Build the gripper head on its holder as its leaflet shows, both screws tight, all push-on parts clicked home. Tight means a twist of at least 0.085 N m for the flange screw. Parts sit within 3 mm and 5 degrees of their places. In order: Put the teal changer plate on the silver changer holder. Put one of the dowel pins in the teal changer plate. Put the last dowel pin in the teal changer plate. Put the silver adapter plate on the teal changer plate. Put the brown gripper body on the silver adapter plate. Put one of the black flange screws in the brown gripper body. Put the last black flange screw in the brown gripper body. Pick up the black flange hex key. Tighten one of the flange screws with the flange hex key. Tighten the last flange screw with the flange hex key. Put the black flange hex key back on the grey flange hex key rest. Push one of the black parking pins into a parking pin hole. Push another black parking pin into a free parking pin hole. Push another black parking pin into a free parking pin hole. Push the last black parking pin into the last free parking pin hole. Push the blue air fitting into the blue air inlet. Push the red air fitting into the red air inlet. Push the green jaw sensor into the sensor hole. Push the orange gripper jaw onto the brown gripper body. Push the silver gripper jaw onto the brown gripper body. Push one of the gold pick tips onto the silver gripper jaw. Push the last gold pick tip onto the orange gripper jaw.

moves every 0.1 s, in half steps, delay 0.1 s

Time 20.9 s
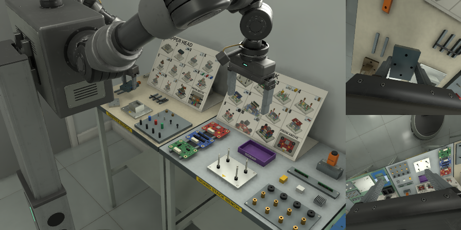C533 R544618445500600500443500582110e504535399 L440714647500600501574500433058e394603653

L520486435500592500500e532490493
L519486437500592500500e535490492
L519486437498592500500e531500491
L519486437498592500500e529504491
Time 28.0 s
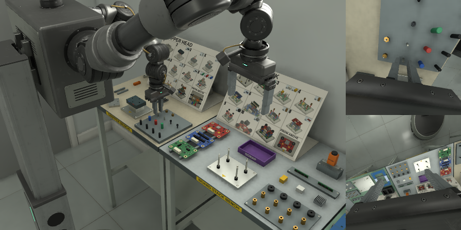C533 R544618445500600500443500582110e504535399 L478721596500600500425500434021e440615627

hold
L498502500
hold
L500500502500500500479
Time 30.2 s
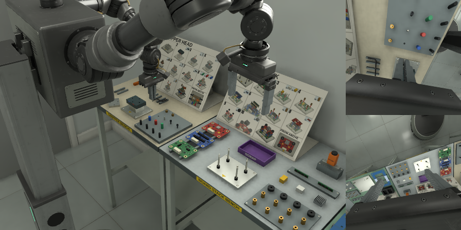C533 R544618445500600500443500582110e504535399 L470703603501600500425500434005e433602636

L436498561
L444500554
L455502543
L470512530
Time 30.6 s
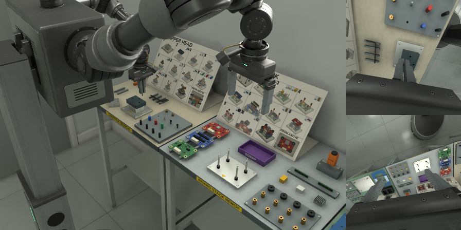C533 R544618445500600500443500582110e504535399 L458703614500600500425500434005e419599645

L481524518
L492524508
L498518501
hold
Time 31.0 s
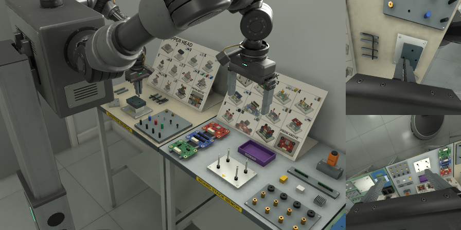C533 R544618445500600500443500582110e504535399 L454706618500600500425500434005e414602647

L500504500
L500500500
hold
hold
hold
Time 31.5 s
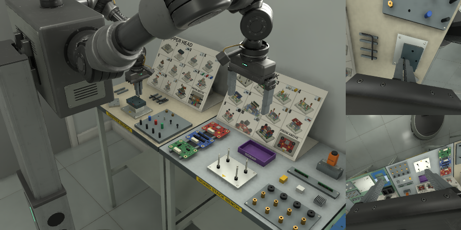C533 R544618445500600500443500582110e504535399 L454708618500600500425500434005e414602647

hold
L500502500
L498504500
L499506498
L499508498
L500510500
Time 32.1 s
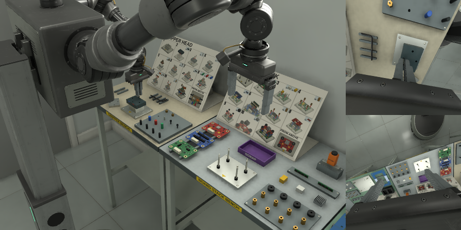C533 R544618445500600500443500582110e504535399 L454708618500600500425500434005e414603647

L500512500
L500510500
L500510500
L500510500e509498496
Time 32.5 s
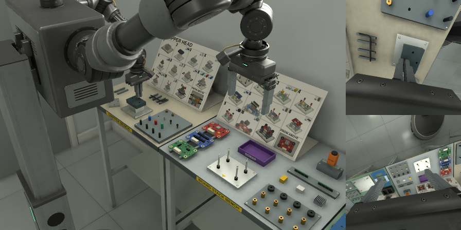C533 R544618445500600500443500582110e504535399 L454710617500600500425500434005e415604647

L500510500e507504496
L500508500e505504497
L500500500
hold
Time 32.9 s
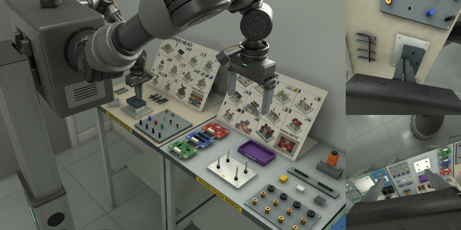C533 R544618445500600500443500582110e504535399 L454712617500600500425500434005e415605646

L500500500
hold
hold
hold
L500500500500500500514
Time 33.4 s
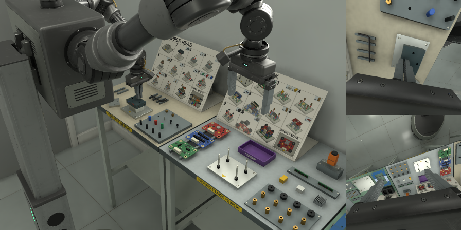C533 R544618445500600500443500582110e504535399 L454712617500600500425500434005e415604646

L500500500500500500512
L500498500
hold
hold
hold
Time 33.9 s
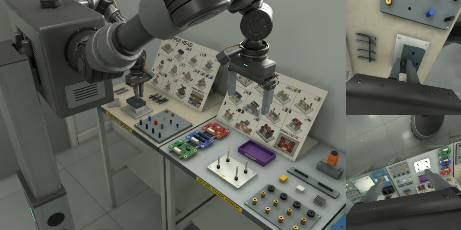C533 R544618445500600500443500582110e504535399 L454712617500600500425500434017e415604646

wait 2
L500488500
L500474498
L505462495
L511462488500500500504
L530476470
